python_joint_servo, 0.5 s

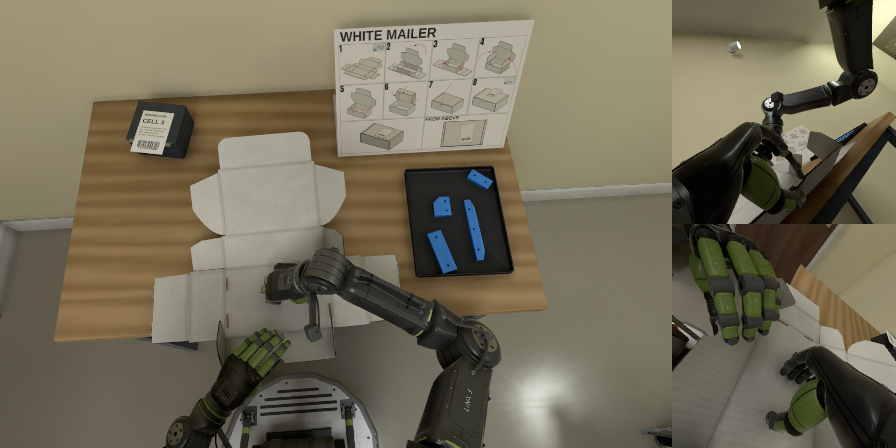R joints 46 31 -56 111 66 -81 -17, 386 -47 22, -2 -14 -99, 15 98 -14, 55, tips 15 12 125, 21 81 126, 4 82 125, -12 83 122, -28 84 109. L joints -33 19 -27 129 121 -16 -121, 276 -18 59, 62 -64 -46, -31 34 -89, 60, tips 18 -8 124, 21 -82 126, 4 -82 125, -13 -83 122, -27 -84 109. Torso joints 426. Base. Camera 207 -127 938, 35 -3 -93, -7 -100 0
right.servo_j([0.807, 0.539, -0.978, 1.939, 1.148, -1.412, -0.303])
right.gripper.move(0.055)
right.move_thumb(0.015, 0.012, 0.125)
right.move_index(0.021, 0.081, 0.126)
right.move_middle(0.004, 0.082, 0.125)
right.move_ring(-0.012, 0.083, 0.122)
right.move_little(-0.028, 0.084, 0.109)
left.servo_j([-0.576, 0.323, -0.480, 2.245, 2.109, -0.277, -2.110])
left.gripper.move(0.060)
left.move_thumb(0.018, -0.008, 0.124)
left.move_index(0.021, -0.082, 0.126)
left.move_middle(0.004, -0.082, 0.125)
left.move_ring(-0.013, -0.083, 0.122)
left.move_little(-0.027, -0.084, 0.109)
torso.move(0.426)
base.move(0.000, 0.000, 0.000)

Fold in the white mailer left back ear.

right.servo_j([0.803, 0.538, -0.997, 1.928, 1.132, -1.421, -0.307])
right.gripper.move(0.056)
right.move_index(0.021, 0.084, 0.126)
right.move_little(-0.027, 0.085, 0.110)
left.servo_j([0.030, 0.780, -0.891, 2.325, 2.228, 0.174, -1.767])
left.gripper.move(0.042)
left.move_thumb(0.012, -0.016, 0.124)
